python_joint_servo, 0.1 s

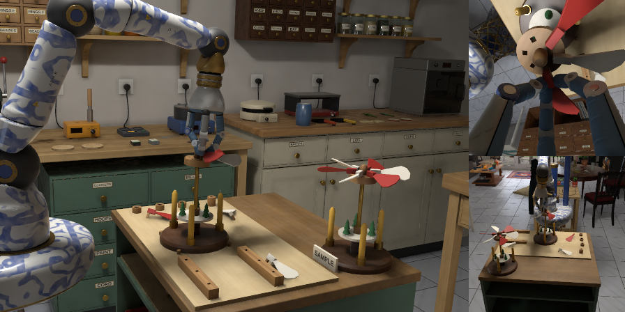R joints 18 17 21 90 -9 82 57, 479 -26 253, -12 -7 -99, 60 -80 -2, 4, tips 0 -6 146, 14 10 146, -6 2 146. Torso joints 539. Base. Camera 0 -1167 519, 43 87 -22, 90 -44 4
arm.servo_j([0.308, 0.290, 0.361, 1.567, -0.165, 1.426, 1.003])
arm.gripper.move(0.004)
arm.move_thumb(0.000, -0.006, 0.146)
arm.move_index(0.014, 0.010, 0.146)
arm.move_middle(-0.006, 0.002, 0.146)
torso.move(0.539)
base.move(0.000, 0.000, 0.000)

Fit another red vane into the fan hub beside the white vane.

arm.servo_j([0.307, 0.291, 0.360, 1.582, -0.165, 1.411, 1.005])
arm.gripper.move(0.001)
arm.move_thumb(0.000, 0.008, 0.138)
arm.move_index(-0.003, -0.003, 0.136)
arm.move_middle(0.011, -0.007, 0.133)
